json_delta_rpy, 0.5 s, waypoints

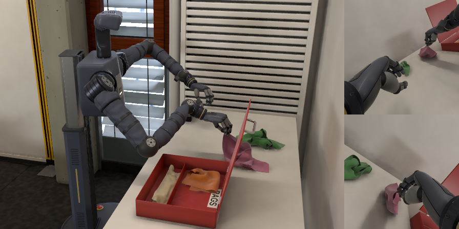R 646 -117 943, 47 -6 -88, 86 -19 47, 0, tips 13 47 121, 21 56 125, 4 54 124, -13 51 122, -28 52 110. L 548 201 967, 25 -47 -85, -78 42 -46, 20, tips 15 -29 124, 21 -64 126, 4 -64 125, -12 -65 122, -28 -67 109. Base. Camera 482 -1882 1747, -5 92 -38, 100 6 0

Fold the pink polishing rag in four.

{"right": {"position": {"x": -8.1, "y": 4.1, "z": 16.3}, "rotation": {"roll": 0.6, "pitch": 1.3, "yaw": 0.0}, "thumb": {"thumb_x": 3.7, "thumb_y": 10.4, "thumb_z": -4.4}, "index": {"index_x": -1.1, "index_y": -11.0, "index_z": -4.5}, "middle": {"middle_x": 0.2, "middle_y": -2.3, "middle_z": -1.1}, "ring": {"ring_x": 0.0, "ring_y": -0.1, "ring_z": 0.0}}, "left": {"position": {"x": -0.4, "y": -1.2, "z": 2.6}, "rotation": {"roll": 0.0, "pitch": 0.0, "yaw": -0.5}, "thumb": {"thumb_x": 0.0, "thumb_y": 0.6, "thumb_z": 0.0}, "index": {"index_x": 0.0, "index_y": -0.8, "index_z": -0.1}, "ring": {"ring_x": -0.5, "ring_y": -0.1, "ring_z": -0.7}}}
